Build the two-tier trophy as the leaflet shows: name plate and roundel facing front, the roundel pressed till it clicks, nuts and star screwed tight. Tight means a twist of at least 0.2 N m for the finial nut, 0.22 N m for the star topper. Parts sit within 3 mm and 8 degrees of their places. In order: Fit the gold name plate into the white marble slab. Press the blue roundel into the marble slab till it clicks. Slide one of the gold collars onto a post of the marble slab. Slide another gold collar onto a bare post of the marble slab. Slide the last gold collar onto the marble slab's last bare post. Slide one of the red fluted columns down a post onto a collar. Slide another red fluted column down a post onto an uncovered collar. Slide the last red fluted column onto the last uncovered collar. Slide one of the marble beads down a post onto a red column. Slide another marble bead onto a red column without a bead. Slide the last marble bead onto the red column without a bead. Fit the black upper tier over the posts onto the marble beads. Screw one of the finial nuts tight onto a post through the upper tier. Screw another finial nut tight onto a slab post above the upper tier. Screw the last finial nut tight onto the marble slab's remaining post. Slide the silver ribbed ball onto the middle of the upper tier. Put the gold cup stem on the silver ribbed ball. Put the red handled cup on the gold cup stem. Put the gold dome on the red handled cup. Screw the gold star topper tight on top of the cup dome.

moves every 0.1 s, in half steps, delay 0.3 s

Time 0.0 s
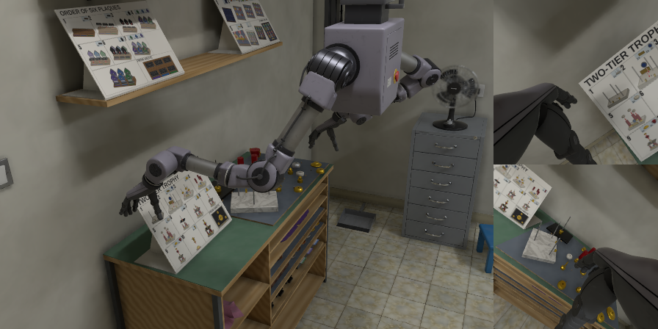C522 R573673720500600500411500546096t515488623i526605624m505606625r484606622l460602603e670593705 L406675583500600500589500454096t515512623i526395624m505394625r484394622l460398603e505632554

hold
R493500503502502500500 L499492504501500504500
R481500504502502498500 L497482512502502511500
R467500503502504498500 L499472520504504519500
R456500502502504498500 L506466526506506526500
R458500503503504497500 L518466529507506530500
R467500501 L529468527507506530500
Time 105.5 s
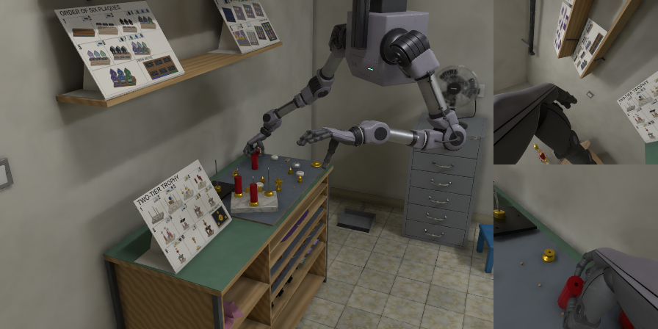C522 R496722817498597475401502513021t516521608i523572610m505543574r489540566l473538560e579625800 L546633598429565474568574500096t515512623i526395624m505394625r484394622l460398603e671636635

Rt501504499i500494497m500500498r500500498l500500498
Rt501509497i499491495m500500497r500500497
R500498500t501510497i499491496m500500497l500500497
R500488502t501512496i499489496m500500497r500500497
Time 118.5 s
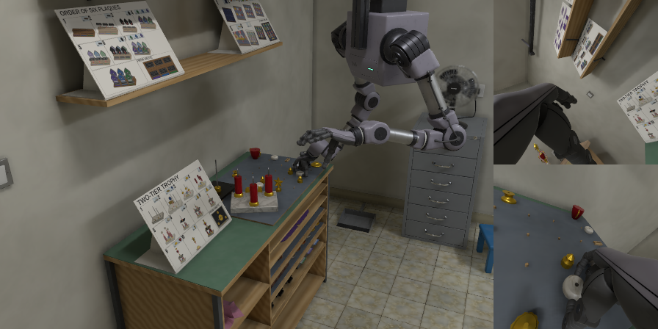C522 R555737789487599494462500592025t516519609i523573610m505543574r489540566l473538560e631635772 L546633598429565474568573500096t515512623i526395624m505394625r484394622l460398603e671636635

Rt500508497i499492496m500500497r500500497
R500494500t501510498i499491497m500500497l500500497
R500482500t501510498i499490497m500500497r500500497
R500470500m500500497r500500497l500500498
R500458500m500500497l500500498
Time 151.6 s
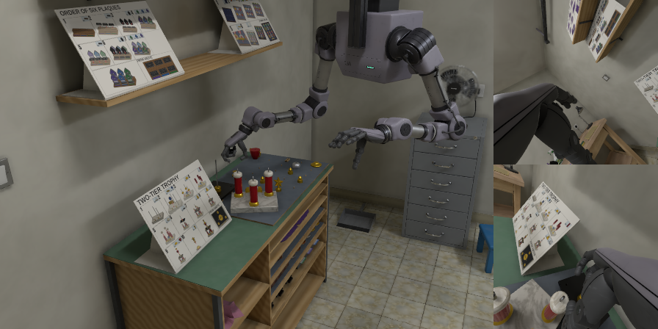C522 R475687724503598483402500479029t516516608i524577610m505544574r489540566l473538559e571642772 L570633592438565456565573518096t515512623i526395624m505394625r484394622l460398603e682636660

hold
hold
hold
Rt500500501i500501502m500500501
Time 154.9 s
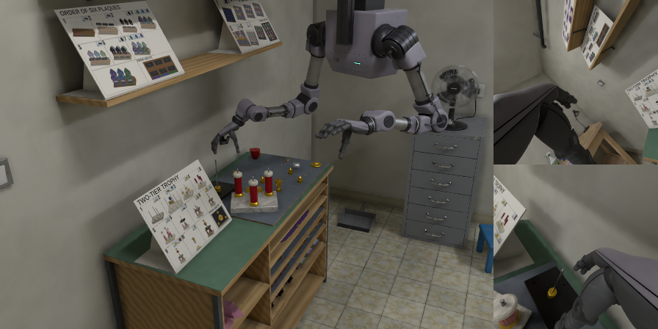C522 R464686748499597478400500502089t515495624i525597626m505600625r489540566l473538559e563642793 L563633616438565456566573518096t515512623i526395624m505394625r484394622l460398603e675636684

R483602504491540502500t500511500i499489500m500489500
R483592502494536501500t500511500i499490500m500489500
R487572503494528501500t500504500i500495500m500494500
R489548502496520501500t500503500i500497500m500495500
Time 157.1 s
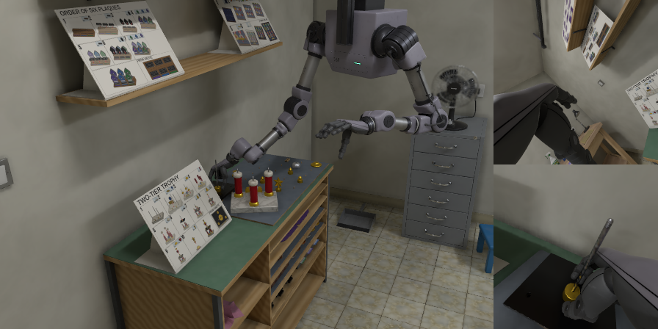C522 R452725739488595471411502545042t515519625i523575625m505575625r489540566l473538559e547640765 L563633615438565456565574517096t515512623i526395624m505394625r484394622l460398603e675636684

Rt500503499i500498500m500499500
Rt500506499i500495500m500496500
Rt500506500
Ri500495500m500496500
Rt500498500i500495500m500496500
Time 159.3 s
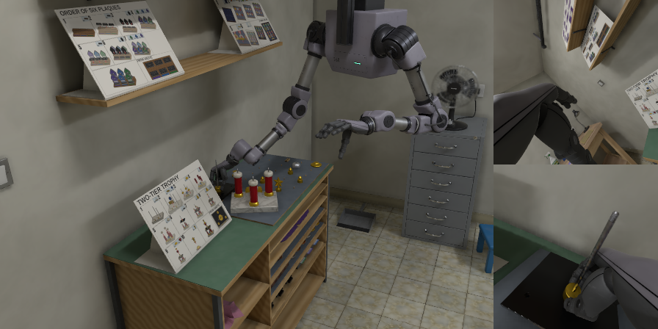C522 R452726739488595471411502545022t514524624i522561626m505562625r489540561l473538555e547640765 L563633616438565456566573518096t515512623i526395624m505394625r484394622l460398603e675636684

R500464500r500501498l500501498
R498476500
R498490500
Rr500501499l500501499
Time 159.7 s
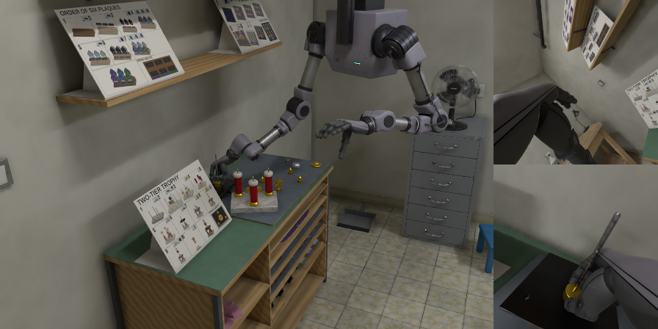C522 R452718739488595471411502545022t514525624i522561626m505562625r488541557l473539552e552642768 L563633616438565456566573518096t515512623i526395624m505394625r484394622l460398603e675636684

hold
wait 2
R498480502500488502500
R498460502500476502500
R498444502500468502500
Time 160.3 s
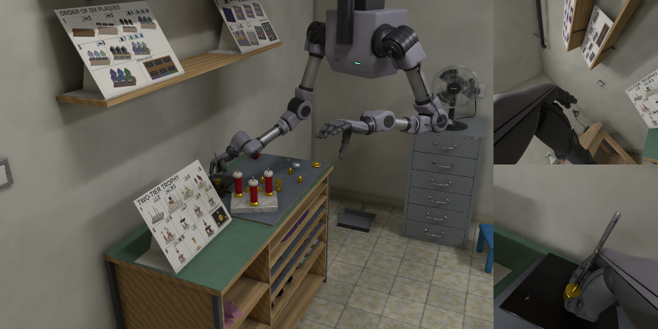C522 R452716739488595471411502545022t514525624i522562626m505562625r488543556l472540551e552642768 L563633616438565456566573517096t515512623i526395624m505394625r484394622l460398603e675636684

R498440502500462500500
R496438501500460500500
R498436502500458502500
R500440498500460502500t506537485
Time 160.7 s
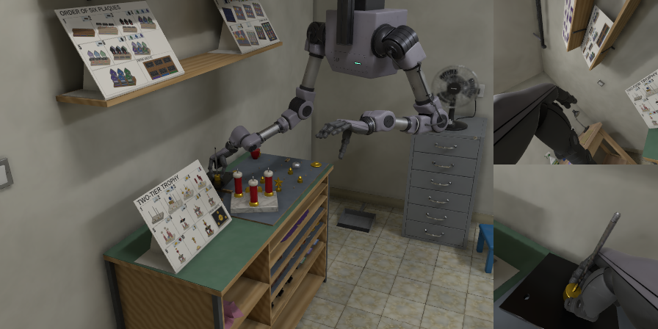C522 R452710739491595469405501532022t514525624i522562626m505562626r488543556l472540551e554643773 L563633616438565456566573518096t515512623i526395624m505394625r484394622l460398603e675636684

R503442497500460502500
R506446493500460500500
R509450490498458500500
R513460487498460500500
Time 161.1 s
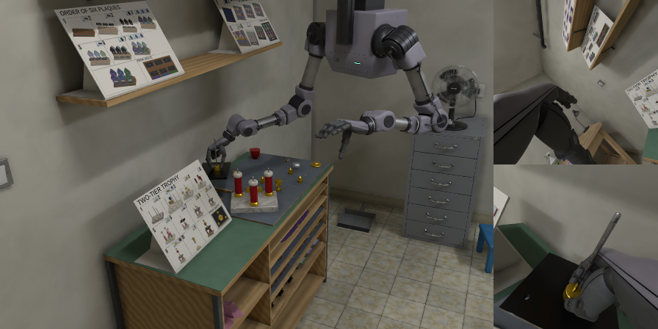C522 R452696739500595468400500501022t515525624i522562626m505562625r488543556l472540551e553642783 L563633616438565456566573518096t515512623i526395624m505394625r484394622l460398603e675636684

R518464486500460500500
R522468483500460500500
R525472479498460502500
R528476476498460502500
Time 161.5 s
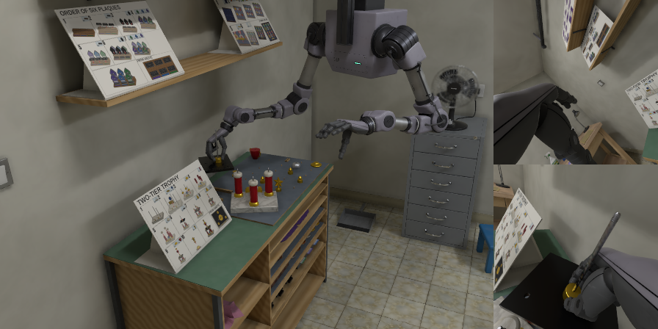C522 R454688737508595469403500475022t515525624i522562626m505562625r488543556l472540551e550640788 L563633616438565456566573518096t515512623i526395624m505394625r484394622l460398603e675636684

R533482473500460500500
R538488470500460500500
R539492466498462500500
R543496465498462500500
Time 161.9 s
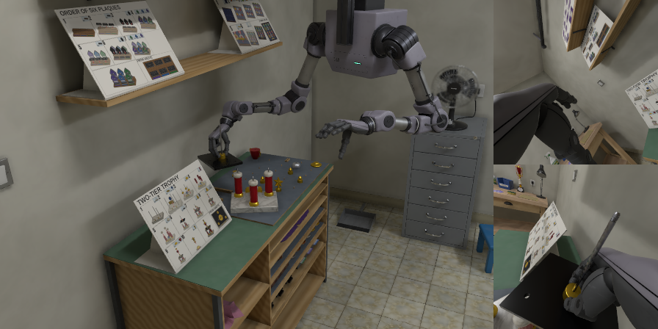C522 R460682733515595472414498449022t515525624i522562626m505562625r488543556l472540551e548639792 L563633616438565456566573518096t515512623i526395624m505394625r484394622l460398603e675636684

R546496461500460500500
R546498461500460500500
R546498461500460500500
R548498462498460500500
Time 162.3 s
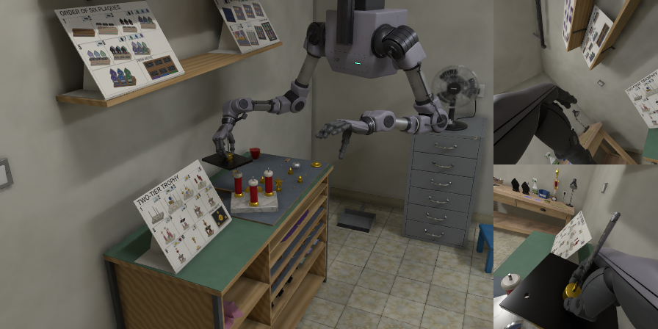C522 R470680725522595478434498425022t515525624i522562626m505562625r488543556l472540551e548640788 L563633616438565456566573518096t515512623i526395624m505394625r484394622l460398603e675636684

R546498459498460502500
R546498461500460500500
R546498461500462500500
R548498462500460500500
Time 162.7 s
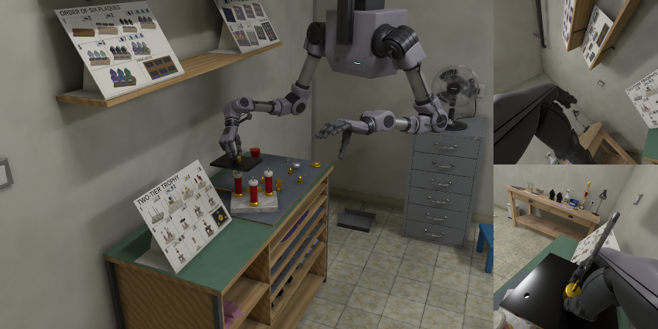C522 R479680719527595484455497411022t515525624i522562626m505562625r488543556l472540551e548641783 L563633616438565456566573518096t515512623i526395624m505394625r484394622l460398603e674636684

R545500463500462500500
R536506469500470500500
R523512479500480500500
R512510492500490500500
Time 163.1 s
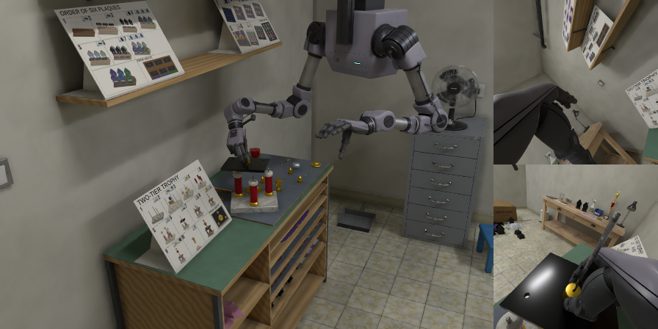C522 R490681710529595493486497401022t515525624i522562626m505562625r488543556l472540551e550642771 L563633616438565456566573518096t515512623i526395624m505394625r484394622l460398603e674636684

hold
hold
hold
R498506516
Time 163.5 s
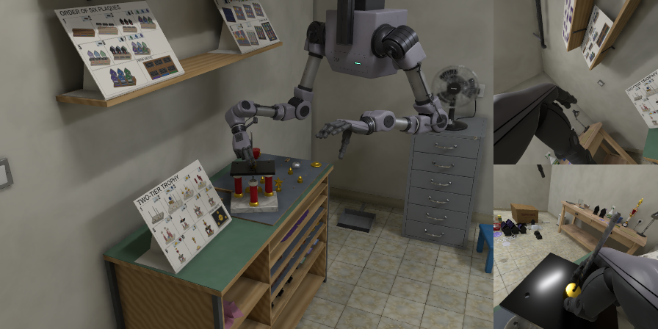C522 R495683707530595496498497400022t515525624i522562626m505562625r488543556l472540551e550642767 L563633616438565456566573518096t515512623i526395624m505394625r484394622l460398603e675636684

R497512532500498500500
R498520536502496500500
R498522526
R499516512
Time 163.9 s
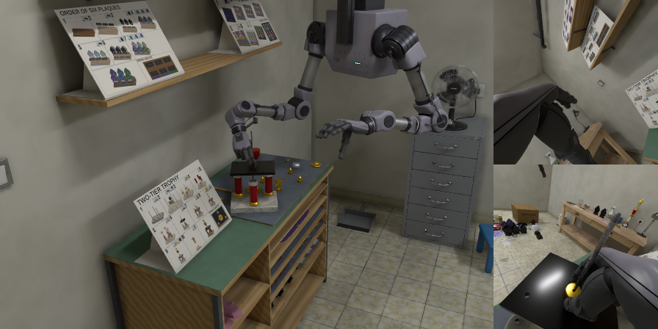C522 R495683709530595497498497400022t515525624i522562626m505562625r488543556l472540551e550642768 L563633615438565456566574517096t515512623i526395624m505394625r484394622l460398603e675636684

hold
hold
hold
R500502500502500500500
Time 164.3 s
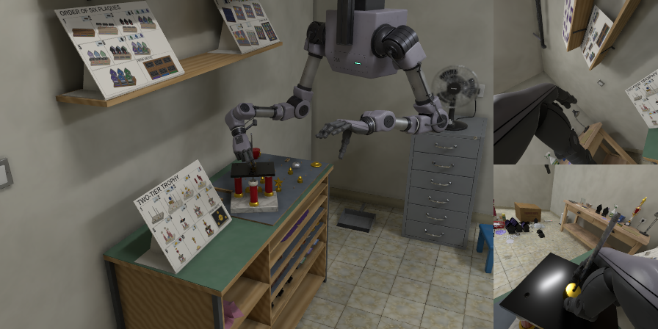C522 R494687714530595498500498400022t515525624i522562626m505562625r488543556l472540551e550642773 L563633616438565456566573518096t515512623i526395624m505394625r484394622l460398603e675636684

R500508500
R500510498
R500510500
hold
hold
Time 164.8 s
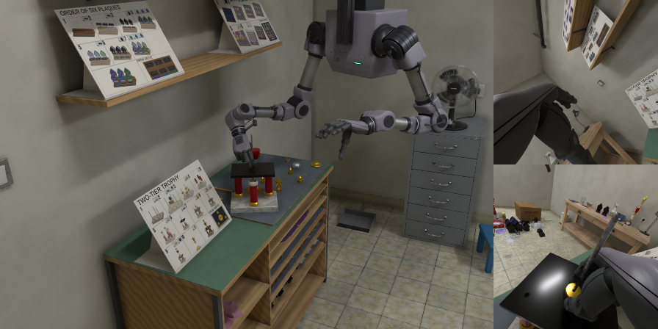C522 R494688714530596499500499400022t515525624i522562626m505562625r488543556l472540551e550642772 L563633616438565456566573518096t515512623i526395624m505394625r484394622l460398603e675636684

hold
R498502500
R498504500
R498508500
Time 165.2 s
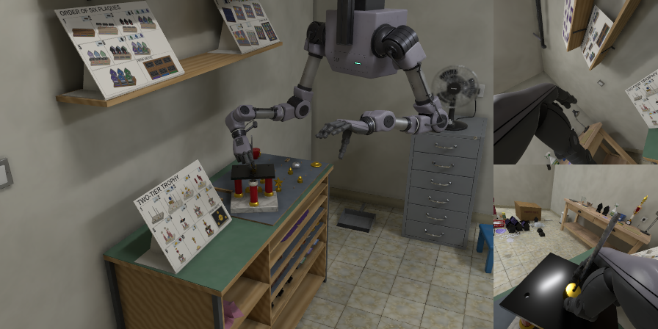C522 R494690714530596499500499400022t515525624i522562626m505562625r488543556l472540551e550642772 L563633616438565456566573518096t515512623i526395624m505394625r484394622l460398603e675636684

R498508500
R500506500
hold
hold
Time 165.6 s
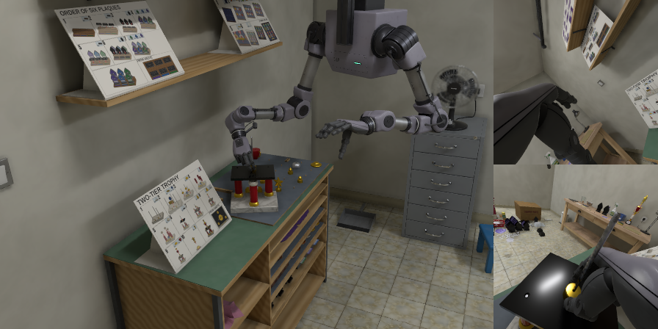C522 R494691714530596499500499400022t515525624i522562626m505562625r488543556l472540551e550642772 L563633616438565456566573518096t515512623i526395624m505394625r484394622l460398603e675636684

hold
R498506500
R498514500
hold
R500502500
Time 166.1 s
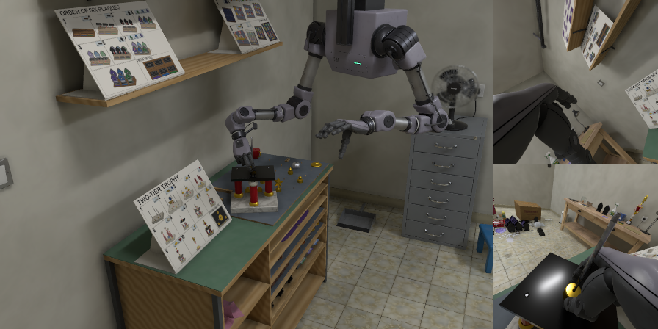C522 R494692714530596499500499400022t515525624i522562626m505562625r488543556l472540551e550642772 L563633616438565456566573518096t515512623i526395624m505394625r484394622l460398603e675636684

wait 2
R500500500t502520494i499489496m500490495
Rt501500500i500499500m500499500
R500500500500500498500t500499500i500501500m500501500
hold
Rt500501500i500501500m500501500
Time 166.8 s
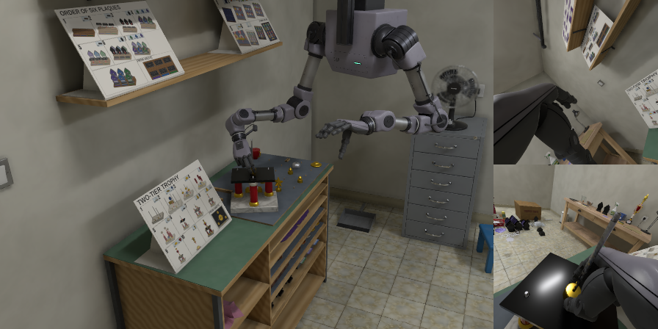C522 R494694714530596499500499400024t515524624i522562626m505562626r488543556l472540551e550642771 L563633616438565456566574518096t515512623i526395624m505394625r484394622l460398603e675636684

Rt500500499m500501500
Rt500496500i500505500m500505500
Rt500494500i501511499m500511499r500498505l500499504
Rt500493500i501512499m500512499r500497506l501497505
Rt500498500i501508500m500508500r500498508l501498506
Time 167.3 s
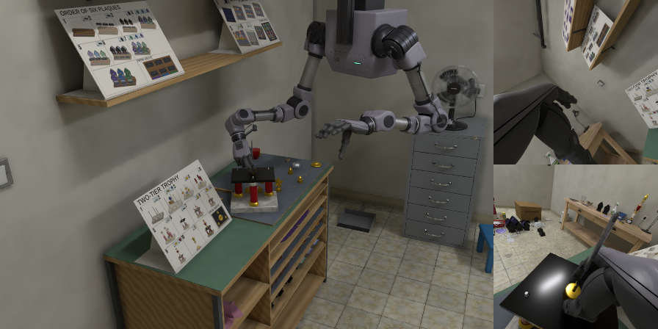C522 R494694714530595499500499400028t515522624i522564626m505564626r488543556l472540551e550642771 L563633616438565456566574518096t515512623i526395624m505394625r484394622l460398603e675636684

Rt500501500i500502500m500503500r500499506l500499505
hold
R500490500m500499500r500500502l500500502
R498470500l500500501
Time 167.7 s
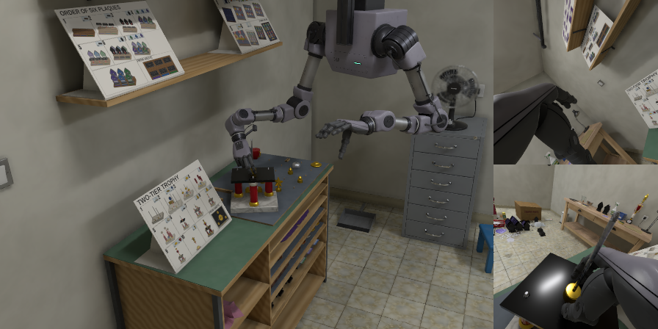C522 R494694714530595499500499400045t515516624i523576625m505576625r489540563l473538556e550642771 L563633616438565456566573518096t515512623i526395624m505394625r484394622l460398603e675636684

R477458501
R444464503
R443474526501500504500t500503500i500497500m500497500
R477486566502504511500t500504500i500498500m500498500
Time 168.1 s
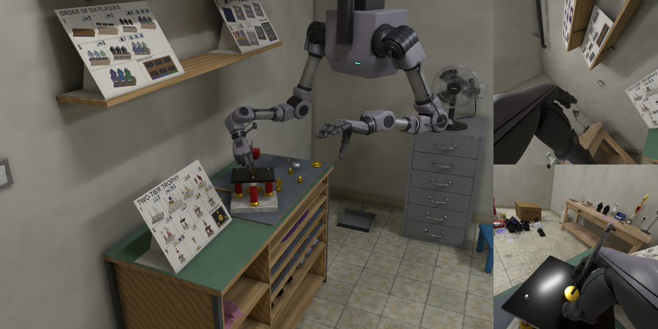C522 R494690714530595499500499400043t515518624i523575625m505575625r489540566l473538559e550642772 L563633616438565456566573518096t515512623i526395624m505394625r484394622l460398603e675636684

R521506597501506515500t500513498i500494499m500494498r500500498l500500498
R541524606503508515500t500501500i500499500m500499500r500500501l500500501
R543540598501506515500t500505500i500497500m500497500r500501500l500499500
R541558591501506513500t500495501i500502501m500502501r500500501l500500501
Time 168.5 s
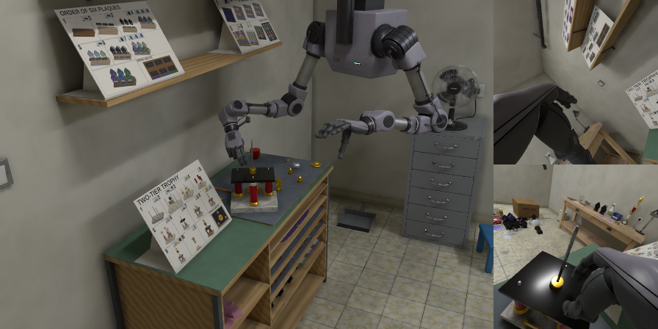C522 R486686722525597499498500400038t515521624i523573625m505573625r489540566l473538559e543639777 L563633615438565456565574517096t515512623i526395624m505394625r484394622l460398603e675636684

R539568589501506513500i500501500
R538570585501506513500
R539572587501506513500
R538570585501506513500
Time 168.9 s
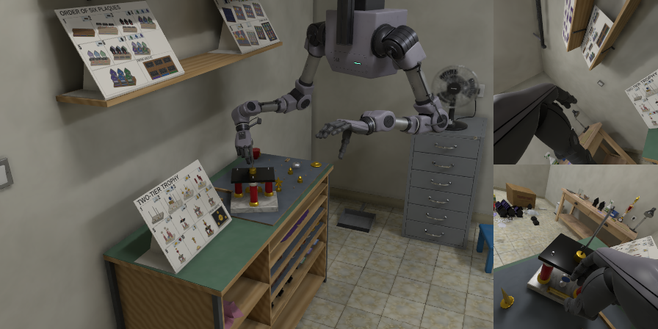C522 R495697744514599499493500400034t515523624i523572625m505572625r489540566l473537559e558638805 L563633616438565456566573517096t515512623i526395624m505394625r484394622l460398603e675636683

R536570582501506513500
R535566580503506513500
R527558562502504511500
R518548539
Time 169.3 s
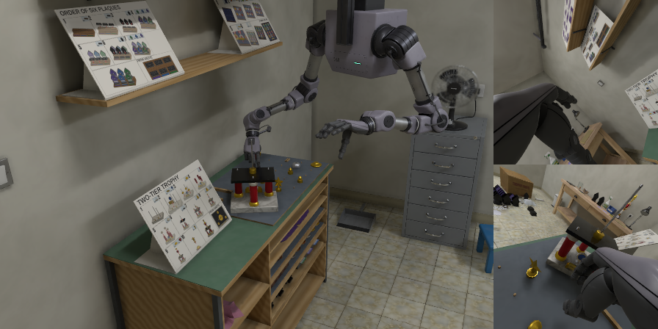C522 R502711762506600499489500401036t515521624i523572625m505572625r489540566l473538559e567633818 L563633616438565456566573518096t515512623i526395624m505394625r484394622l460398603e675636684

R505532513
hold
R500502500
hold
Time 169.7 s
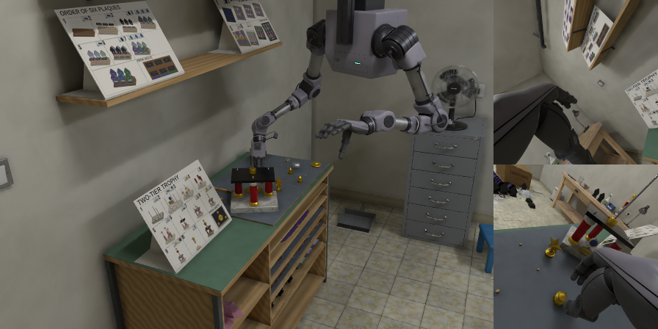C522 R506722771501600500487500401036t515521624i523572625m505572625r489540566l473538559e570631821 L563633616438565456566573518096t515512623i526395624m505394625r484394622l460398603e675636684

hold
R500516500
R500534500
R500546498
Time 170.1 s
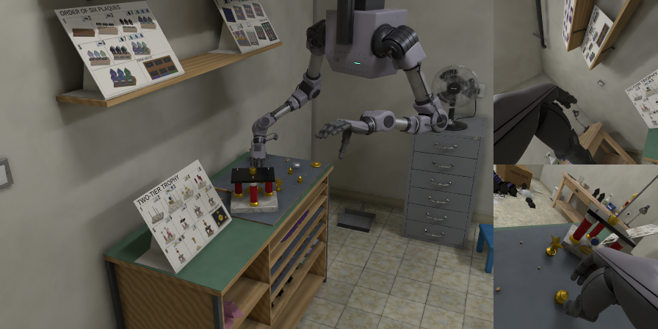C522 R506722771501600500487500401036t515521624i523572625m505572625r489540566l473538559e570632821 L563633616438565456566573518096t515512623i526395624m505394625r484394622l460398603e675636684

R500546498
R500538500
R500526500
R500512500
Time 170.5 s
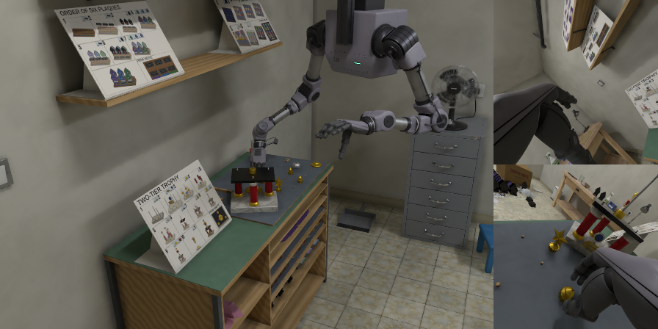C522 R506729771501600500487500401036t515521624i523572625m505572625r489540566l473538559e569634817 L563633616438565456566573518096t515512623i526395624m505394625r484394622l460398603e675636684

hold
hold
Rt500502500i500499500m500499500
Rt500505500i500496500m500495500
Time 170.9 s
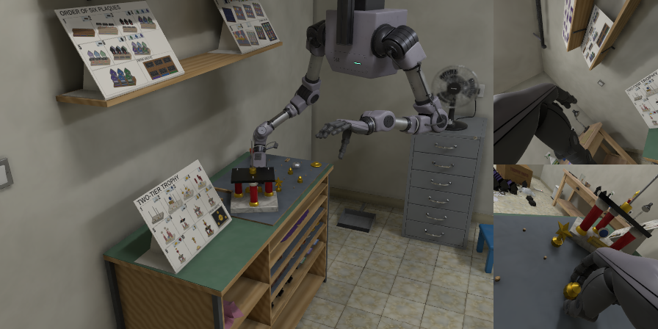C522 R506733771501600500487500401036t515521624i523572625m505572625r489540566l473538559e567636812 L563633616438565456566574518096t515512623i526395624m505394625r484394622l460398603e675636684

hold
Rt500505500i500496500m500495500
Rt500504500i500496500m500495500
Rt500504500i500496500m500495500
Rt500499500i500496500m500495500
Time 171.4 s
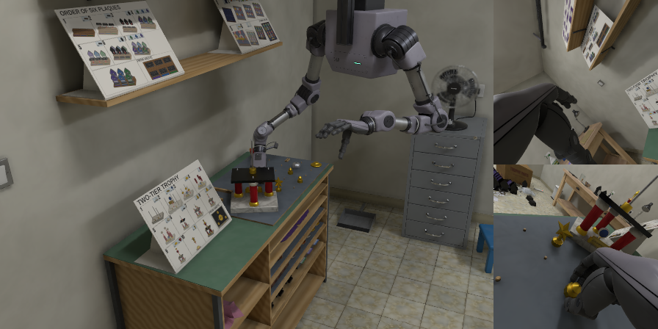C522 R506733771501600500487500401028t515526624i522569625m505568625r489540566l473538559e567636812 L563633616438565456566573518096t515512623i526395624m505394625r484394622l460398603e675636684

Rt500501500i500499500m500499500
Rt501512497i500496499m500496498r500500499l500500499
Rt502524492i499492497m500492496r500500497l500500497
R500498500t503529489i499487496m500488495
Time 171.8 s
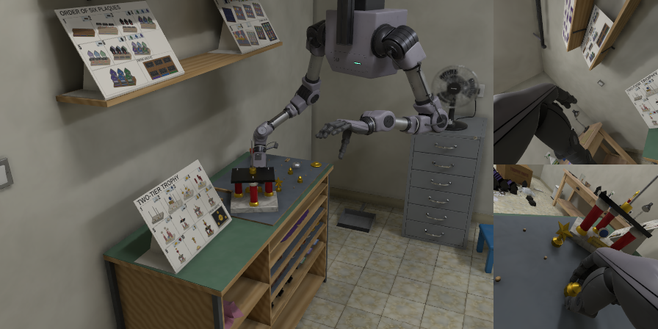C522 R506733771501600500487500401023t515526625i522565625m505563626r489540566l473538559e567636812 L563633616438565456566574517096t515512623i526395624m505394625r484394622l460398603e675636684

R500482500m500488495r500500497
R497462497500502500500t502526490i499485495m500487494r500500497l500500498
R487438495500510500500l500500498
R476420490500520500500r500500497l500500498
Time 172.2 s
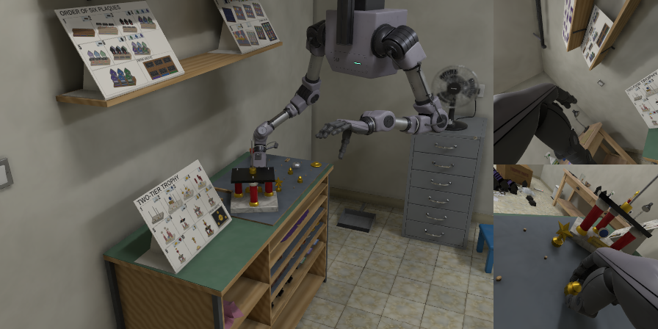C522 R506732771501600500487500401019t516531624i522565625m505563625r489540563l473538557e568636813 L563633616438565456566573518096t515512623i526395624m505394625r484394622l460398603e675636684

R463408483500528500500r500501497l500501498
R455408479500534500500
R452406479500538500500t503526490r500501498l500501498
R452404479500538502500
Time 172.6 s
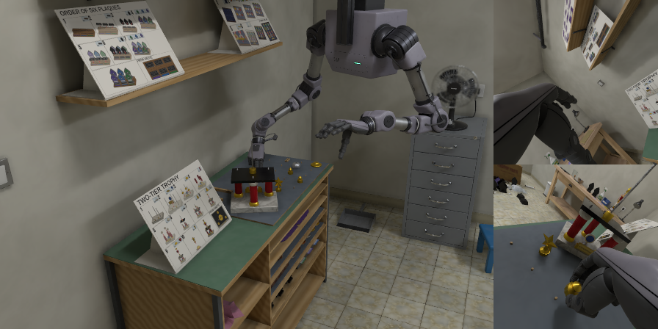C522 R502719770501600500478501403019t515531624i522565625m505563625r489540560l473538554e570632820 L563633616438565456565574518096t515512623i526395624m505394625r484394622l460398603e675636684

R455410479500536502500r500501498l500501498
R459420480500532500500
R469438485500524500500
R478458491500516500500
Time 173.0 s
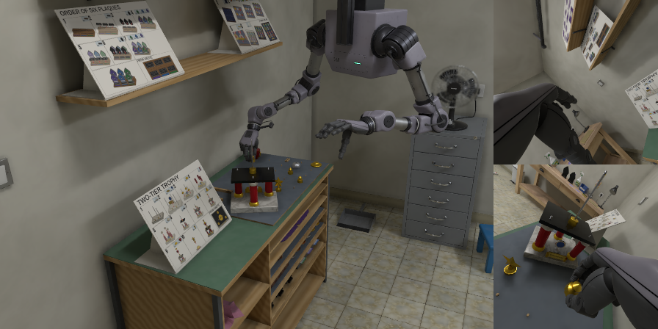C522 R492698765501600500451500413019t515531624i522565625m505563625r488542557l473539552e569628826 L563633616438565456565574517096t515512623i526395624m505394625r484394622l460398603e675636684

R491480496500508500500
hold
hold
hold
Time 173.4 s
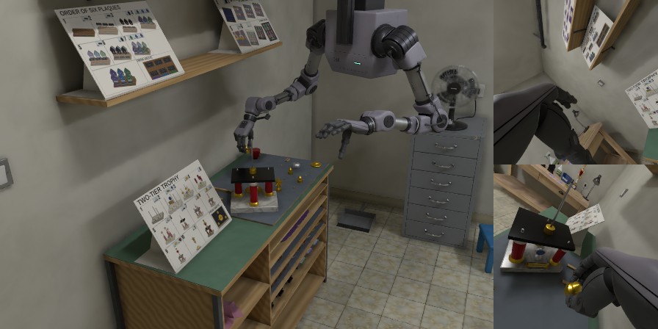C522 R487688762501600500440501420019t515531624i522565625m505563625r488542556l472540551e567627827 L563633616438565456565574517096t515512623i526395624m505394625r484394622l460398603e675636684

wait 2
B501502499
B502508496
B503516491
B505525485
B507533480
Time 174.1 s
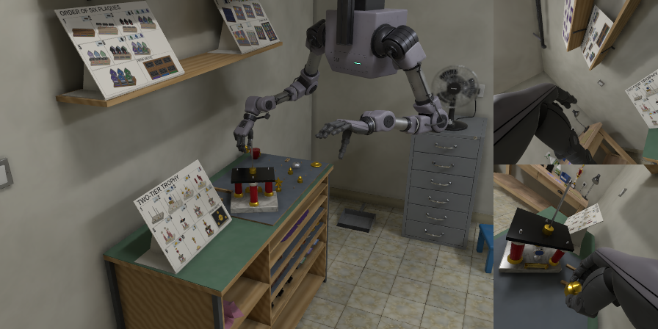C522 R487688762501600500440501420019t515531624i522565625m505563625r488542556l472540551e567627826 L563633615438565456566574517096t515512623i526395624m505394625r484394622l460398603e675636682

R498500498 B509541475
B511548471
B513554467
B514559464
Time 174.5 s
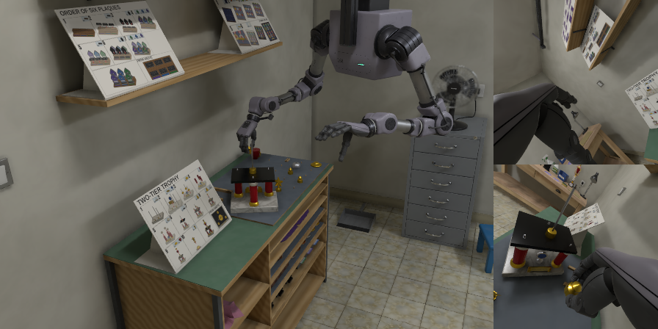C522 R492688759501600500437501422019t515531624i522565625m505563625r488542556l472540551e574627820 L562633609437565459566573515096t515512623i526395624m505394625r484394622l460398603e676636673

B515564461
B516568459
B517571457
B517571456
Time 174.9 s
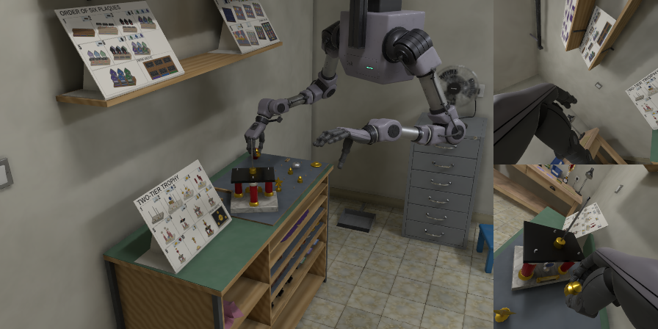C522 R501688749501600500430501428019t515531624i522565625m505563625r488542556l472540551e589627802 L558633593433565464567574509096t515512623i526395624m505394625r484394622l460398603e677636646

B518573455
B518573455
B517570458
B516568459
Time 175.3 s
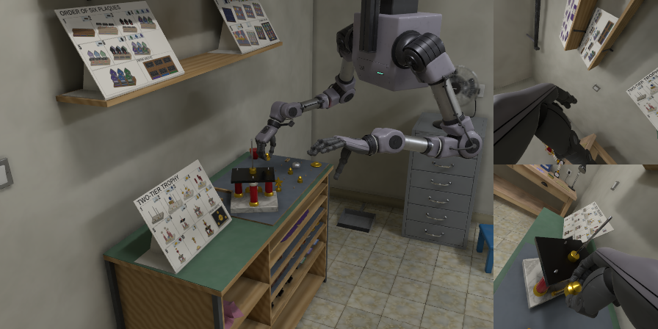C522 R513688734501600500422501437019t515531624i522565625m505563625r488542556l472540551e606627777 L550633573429565473568573501096t515512623i526395624m505394625r484394622l460398603e675636612

B516565460
B514559464
B513555466
B511548471
